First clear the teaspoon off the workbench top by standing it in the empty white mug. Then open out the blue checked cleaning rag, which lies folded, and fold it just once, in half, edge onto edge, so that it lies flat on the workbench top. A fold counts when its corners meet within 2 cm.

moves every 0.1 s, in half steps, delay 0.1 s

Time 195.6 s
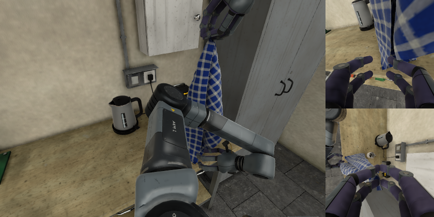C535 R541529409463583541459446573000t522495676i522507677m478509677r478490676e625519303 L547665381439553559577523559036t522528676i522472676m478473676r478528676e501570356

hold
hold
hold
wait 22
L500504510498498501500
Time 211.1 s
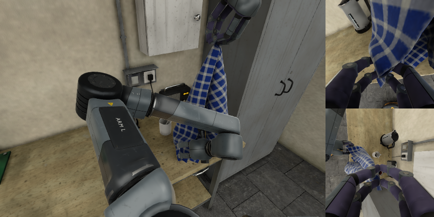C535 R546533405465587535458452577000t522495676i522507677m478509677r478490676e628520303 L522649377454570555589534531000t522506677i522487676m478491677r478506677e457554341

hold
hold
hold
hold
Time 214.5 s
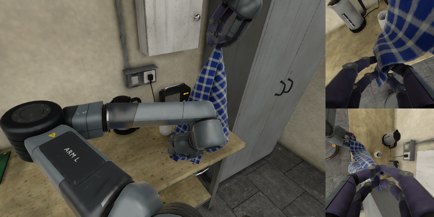C535 R547535404466588533458455578000t522495676i522507677m478509677r478490676e629521303 L511636369470581550595530507000t522506677i522487676m478491677r478506677e429562314

R505504497 L467460474485518493500
R505506497497500500500 L459454473484522494500e468570400
R508508497496500498500 L454450469481524494500
R511508495496500498500 L449446465478524493500
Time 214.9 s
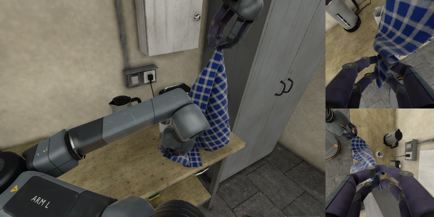C535 R549536404467589530457457580000t522495676i522507677m478509677r478490676e629522304 L502626362484589543596524486000t522506677i522487676m478492676r478505677e417582286

R509508496496500498500 L449440465477526492500
R509508496496500498500 L447440464477528492500
R509508496496500498500 L447442464477528492500e499514454
R519520492490500497500e503500498 L450442467476528490500e495486465
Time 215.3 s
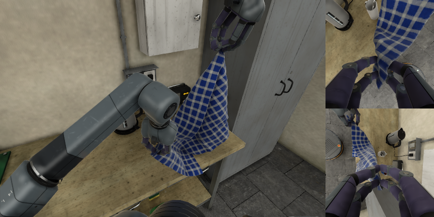C535 R551538403468591528457460581000t522495676i522507677m478509677r478490676e630522304 L492614355497595531593515466000t522506677i522487676m478492676r478505677e417591273

R533538484483500493500 L452444468474528491500e494472477
R539546482479502491500 L455448471475528493500e494468485
R537546483479502491500 L460454475475528493500e493464490
R537546483479500491500 L458454476477526492500e494462492
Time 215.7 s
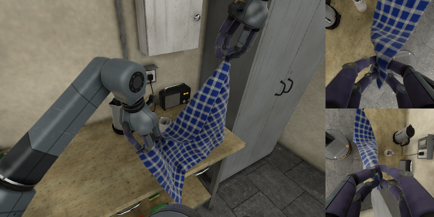C535 R557546399473595517456471585000t522495676i522507677m478509677r478490677e631523304 L482602347509599514584500445000t522506677i522487676m478492676r478505677e416588266

R535548480477500492500 L453450472478526493500e494458487
R531544481483500493500m500452466 L456454472481522494500e494452482
R526534484489500495500 L465462475485516496500e496444473
R522528487492500499500e510506503 L471468479488514496500e499436471
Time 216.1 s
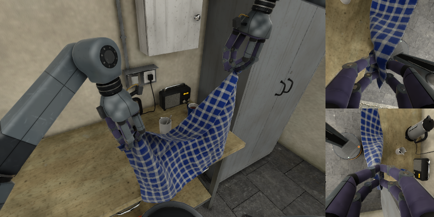C535 R565557395479598502454488588000t522495676i522507677m478509676r478490677e634527306 L471591339516599495570485431000t522506677i522487676m478492676r478505677e415575261

R522526487493500497500e518510502 L472468481488514496500e504434470
R521526488493500497500e522512504 L472470481488514496500e506432471
R517526490493500497500 L470470482487514495500e510428469
R516528491493500497500 L469470480487514495500e516422467
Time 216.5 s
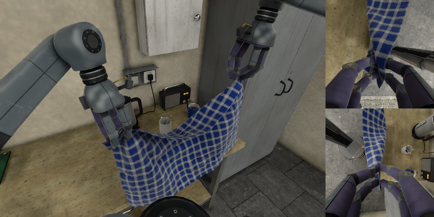C535 R570563392480598497454494589000t522495676i522507677m478509676r478490677e639529306 L465584335518597484562476425000t522506677i522487676m478492676r478505677e417560254

R516524488493500497500 L469470480487514495500e522416469
R515518490494500499500 L468470479487516495500e529410472
R510514493 L468468479487518495500e539402475
R508512494497500500500 L472470481488516494500e541410481
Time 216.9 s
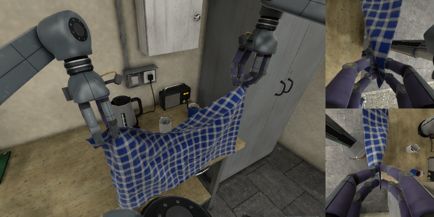C535 R572568390481598493454498589000t522495676i522507677m478509676r478490677e641531306 L458578330520594473553467422000t522506677i522487676m478492676r478505677e421545249

R508510497496500498500 L477476485489512495500e538424488
R504506499 L480484489492510499500e533440494
R502504499 L485488493494508499500e528456498
R502502499 L492492496e516476498
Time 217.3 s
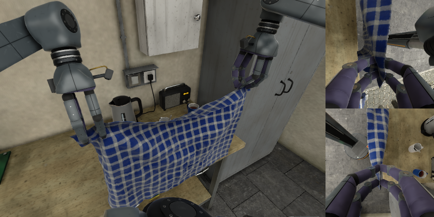C535 R574570389482598491454500589000t522495676i522507677m478509676r478490677e642532306 L452572327519591463543459420000t522506677i522487676m478492676r478505677e431526246

Le504492499
hold
hold
L500500500499500498500
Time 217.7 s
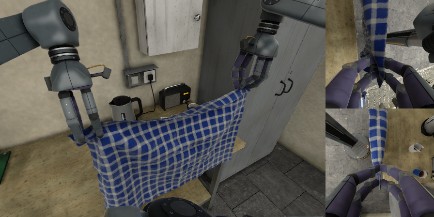C535 R574570389482598491454500589000t522495676i522507677m478509676r478490677e642532306 L452571326519591463542458420000t522506677i522487676m478492676r478505677e431525246

hold
R502500499
R503500500
hold
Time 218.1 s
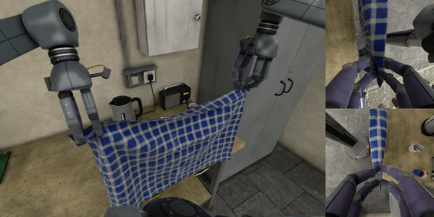C535 R574570389482598491454500589000t522495676i522507677m478509676r478490677e642532306 L452572326520590462542457420000t522506677i522487676m478492676r478505677e431525246

hold
hold
hold
hold
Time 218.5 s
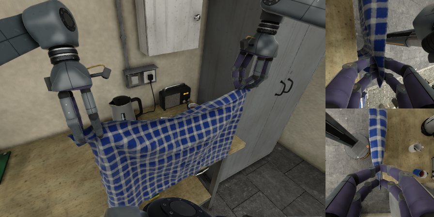C535 R574570389482598491454500589000t522495676i522507677m478509676r478490677e642532306 L452571326520590462542457420000t522506677i522487676m478492676r478505677e431525246

hold
hold
hold
hold
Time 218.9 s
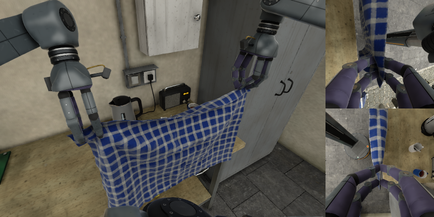C535 R574570389482598491454500589000t522495676i522507677m478509676r478490677e642532306 L452571326520590462542457420000t522506677i522487676m478492676r478505677e431525246

hold
hold
hold
hold
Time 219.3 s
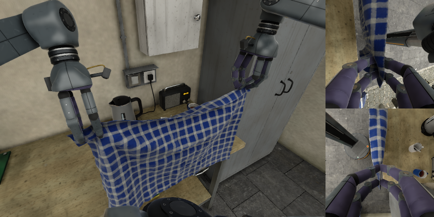C535 R574570389482598491454500589000t522495676i522507677m478509676r478490677e642532306 L452571326520590462542457420000t522506677i522487676m478492676r478505677e431525246

hold
hold
hold
hold
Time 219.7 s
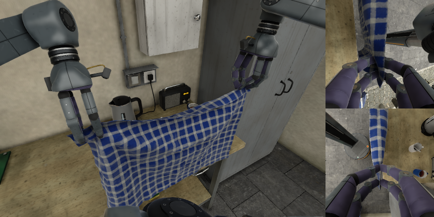C535 R574570389482598491454500589000t522495676i522507677m478509676r478490677e642532306 L452571326520590462542457420000t522506677i522487676m478492676r478505677e431525246

hold
hold
hold
hold
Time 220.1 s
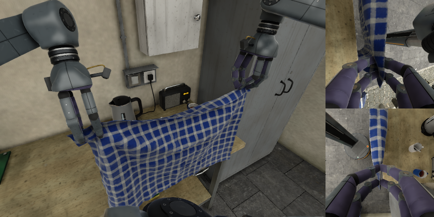C535 R574570389482598491454500589000t522495676i522507677m478509676r478490677e642532306 L452571326520590462542457420000t522506677i522487676m478492676r478505677e431525246

hold
hold
hold
hold
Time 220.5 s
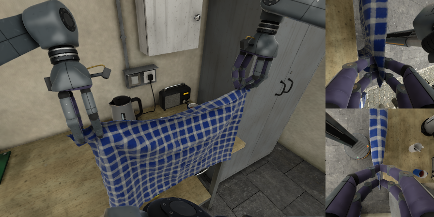C535 R574570389482598491454500589000t522495676i522507677m478509676r478490677e642532306 L452571326520590462542457420000t522506677i522487676m478492676r478505677e431525246

hold
hold
hold
hold
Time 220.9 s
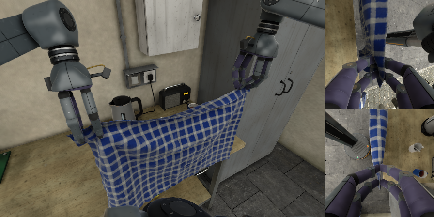C535 R574570389482598491454500589000t522495676i522507677m478509676r478490677e642532306 L452571326520590462542457420000t522506677i522487676m478492676r478505677e431525246

hold
hold
hold
hold
hold
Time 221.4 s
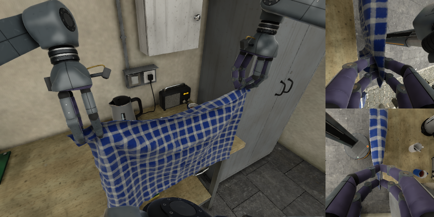C535 R574570389482598491454500589000t522495676i522507677m478509676r478490677e642532306 L452571326520590462542457420000t522506677i522487676m478492676r478505677e431525246

hold
hold
hold
hold
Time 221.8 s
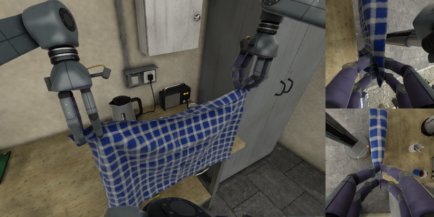C535 R574570389482598491454500589000t522495676i522507677m478509676r478490677e642532306 L452571326520590462542457420000t522506677i522487676m478492676r478505677e431525246

hold
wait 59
R509502489498500501500 L506502488499502498500
R518508477498498501500 L511508475496502498500e509496481
R524520471 L516520467493500497500e508500477
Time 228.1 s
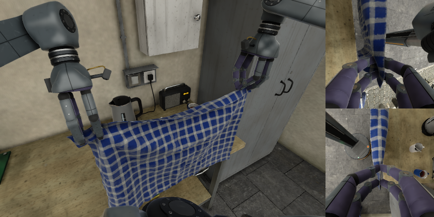C535 R576571387482598490454500589000t522495676i522507677m478509676r478490677e646532305 L453573324520590461541456420000t522506677i522487676m478492676r478505677e432525244

R525530470 L517530466493500497500e493522480
R516544481498500501500 L511544480e480538489
R504554495 L500554497
R496560505 L496560505
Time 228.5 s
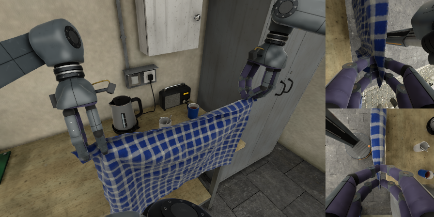C535 R580579383481598490454500589000t522495676i522507677m478509676r478490677e653534303 L455580319521588458540453421000t522506677i522487676m478492677r478505677e430529241

R496558505e510518503 L496560505
R500558503e508516501 L500556503
R502554499e510518503 L502552499
R502542499e507514503 L500544497
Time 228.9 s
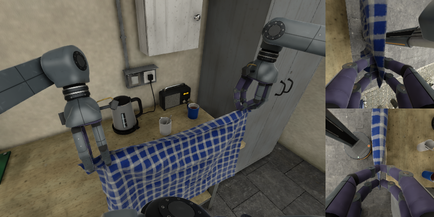C535 R579592384481598489454501589000t522495676i522507677m478509676r478490677e655539304 L455593320521588458540453422000t522506677i522487676m478492677r478505677e428532242

R500532500 L500532500
R501516502 L498516501
hold
R500498500
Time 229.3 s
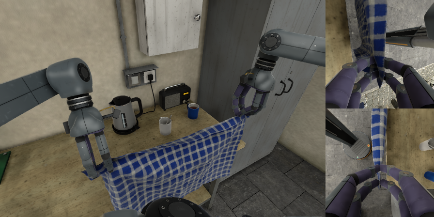C535 R579598384481598489454501589000t522495676i522507677m478509676r478490677e656541304 L454599320521588458540453422000t522506677i522487676m478492677r478505677e428533242

hold
hold
hold
L501500502
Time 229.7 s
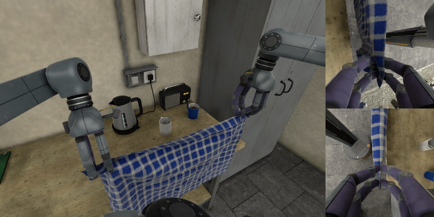C535 R579598384481598490454500589000t522495676i522507677m478509676r478490677e656541304 L455599320521588458540453421000t522506677i522487676m478492677r478505677e428533242

hold
hold
hold
hold
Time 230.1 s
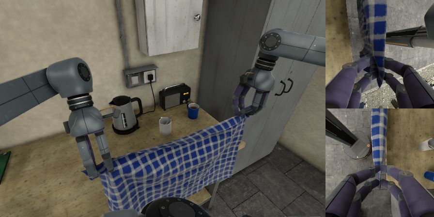C535 R579598384481598490454501589000t522495676i522507677m478509676r478490677e656541304 L455599320521588458540453421000t522506677i522487676m478492677r478505677e428533242

hold
hold
hold
hold
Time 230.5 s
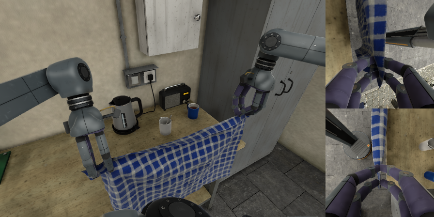C535 R579598384481598490454501589000t522495676i522507677m478509676r478490677e656541304 L455599320521588458540453421000t522506677i522487676m478492677r478505677e428533242

hold
hold
hold
hold
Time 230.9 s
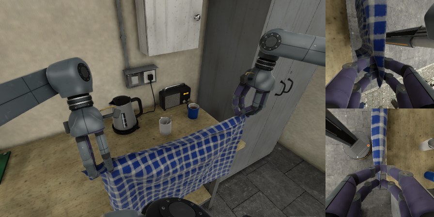C535 R579598384481598490454500589000t522495676i522507677m478509676r478490677e656541304 L455599320521588458540453421000t522506677i522487676m478492677r478505677e428533242

hold
hold
hold
hold
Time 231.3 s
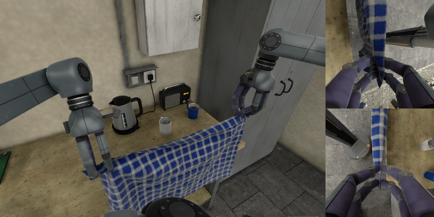C535 R579598384481598490454501589000t522495676i522507677m478509676r478490677e656541304 L455599320521588458540453421000t522506677i522487676m478492677r478505677e428533242

hold
hold
hold
hold
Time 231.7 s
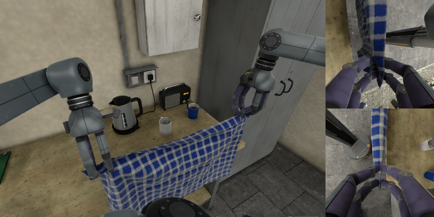C535 R579598384481598490454501589000t522495676i522507677m478509676r478490677e656541304 L455599320521588458540453421000t522506677i522487676m478492677r478505677e428533242

hold
hold
hold
hold
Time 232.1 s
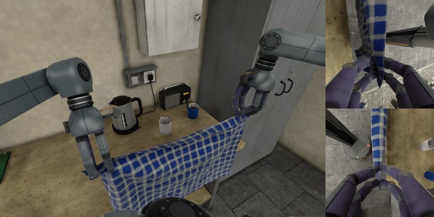C535 R579598384481598490454501589000t522495676i522507677m478509676r478490677e656541304 L455599320521588458540453421000t522506677i522487676m478492677r478505677e428533242

hold
hold
hold
hold
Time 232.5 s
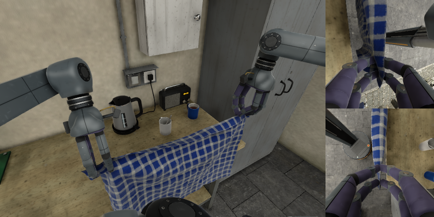C535 R579598384481598490454501589000t522495676i522507677m478509676r478490677e656541304 L455599320521588458540453421000t522506677i522487676m478492677r478505677e428533242

hold
hold
hold
hold
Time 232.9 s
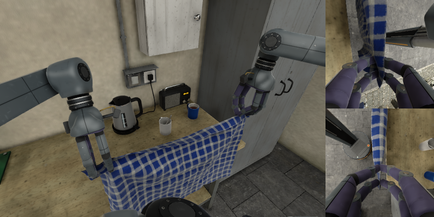C535 R579598384481598490454501589000t522495676i522507677m478509676r478490677e656541304 L455599320521588458540453421000t522506677i522487676m478492677r478505677e428533242

hold
hold
hold
hold
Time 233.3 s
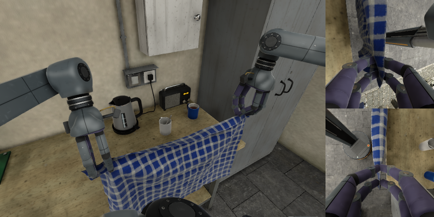C535 R579598384481598490454501589000t522495676i522507677m478509676r478490677e656541304 L455599320521588458540453421000t522506677i522487676m478492677r478505677e428533242

hold
hold
hold
R496502508503500500500 L495502511503500500500
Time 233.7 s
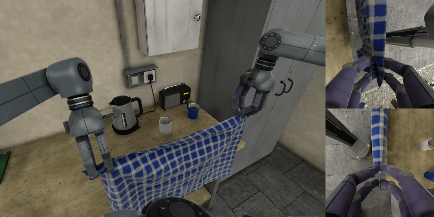C535 R579598384481598490454501589000t522495676i522507677m478509676r478490677e656541304 L455599320521588458540453421000t522506677i522487676m478492677r478505677e428533242

R489506520506500501500 L491504521505500504500
R483510534506500501500 L483508534507500507500
R475514547508500501500 L475514547510500507500
R467520560512500504500 L468518559514500510500
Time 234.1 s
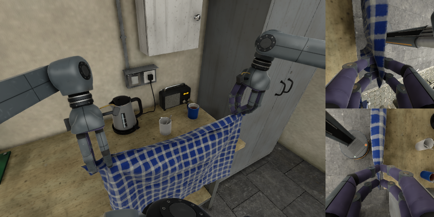C535 R575600391480598494454496588000t522495676i522507677m478509676r478490677e651543307 L451601327517591463542459419000t522506677i522487676m478492676r478505677e426534247

R462522571515500504500 L464520570516502513500
R462522574517500503500e452512522 L462520574518502514500
R462522574517500503500e447514523 L462520574519502513500
R462522574518500504500e449518521 L463522573520502515500
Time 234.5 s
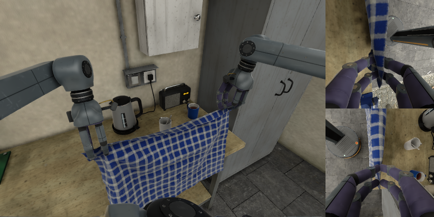C535 R566605408478597505454485587000t522495676i522507677m478509677r478490677e640547313 L442606344508596475545474414000t522506677i522487676m478492676r478505677e423536255

R460526572521500505500 L465524571520500515500
R462528571525500507500 L463524573519500516500
R464530570530502508500 L463526573518500514500
R467534570534502510500 L465530571518500514500
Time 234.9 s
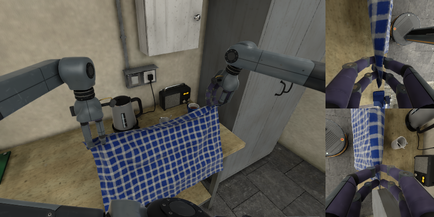C535 R558611424473594521455469584000t522495676i522507677m478509677r478490677e631553317 L434612361498599488547490412000t522506677i522487676m478492676r478505677e421539264

R465536569535500512500e498522504 L465532569519500516500
R467534565537500511500e502524503 L466530566519500516500
R468532559537500511500e507528503 L468528562519500516500
R468532555535500512500e506530501 L471526560518500514500
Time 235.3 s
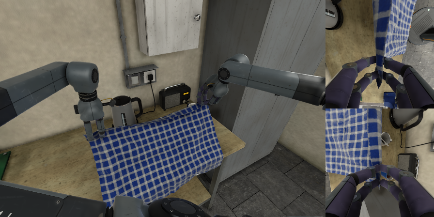C535 R550618439466583544458445572000t522495676i522507677m478509677r478490676e630559318 L426619376487599500547506412000t522506677i522487676m478492676r478505677e420542271

R471528555535500512500e496530505 L470524558514502512500
R473524551531500510500 L472522554510502507500
R478520545526500509500 L476516546508500504500
R483514532519500506500 L483510532
